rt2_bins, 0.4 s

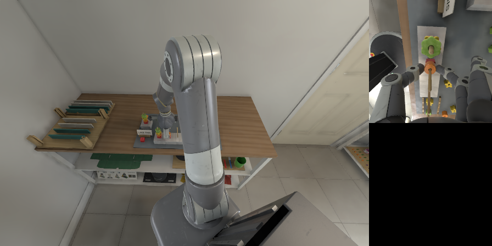R 504 -88 87, 0 0 -100, 82 -58 0, 26, tips 0 -27 175, 30 104 173, 0 22 178, -30 101 175. Base. Head -33 49. Camera 5 114 788, 55 -36 -75, -55 -84 0

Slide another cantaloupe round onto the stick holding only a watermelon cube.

0 128 128 152 128 128 122 196 128 125 128 128 130 126 128 133 128 128 131 126 128 128 128 128 128
